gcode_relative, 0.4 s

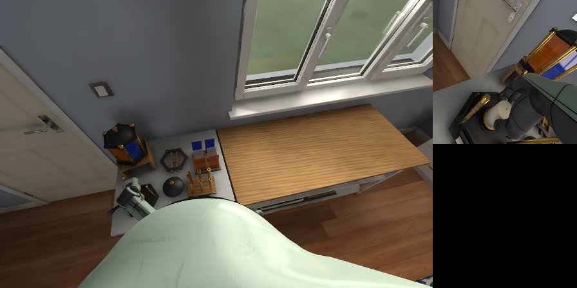R 501 365 834, 0 -1 -100, 92 38 0, 39, tips 21 25 149, 31 83 150, 8 83 149, -14 51 67. Base. Camera 101 -13 1787, 56 -10 -82, -18 -98 0

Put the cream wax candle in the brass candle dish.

G91 G1 X0.0 Y0.0 Z0.0 A0.0 B0.0 C0.0 S42.7
M100 (thumb) -1.4 -11.4 2.0
M100 (index) 1.0 4.6 0.2
M100 (middle) 0.2 5.2 1.0
